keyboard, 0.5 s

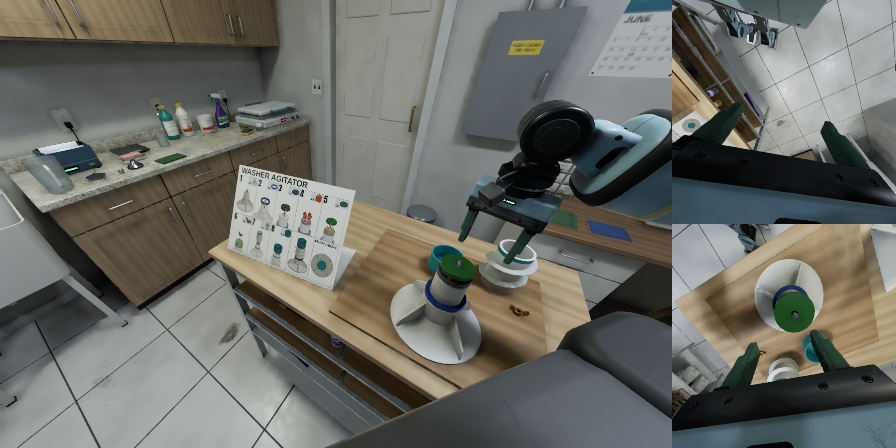R 286 291 317, -2 100 -1, -69 -1 72, 71. L -331 138 14, 0 100 0, -96 0 -30, 110. Base. Head -17 37. Camera 562, 0 60 80, 100 0 0

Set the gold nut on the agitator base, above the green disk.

R> d45 f13 w1 k4 q54 j1 x5
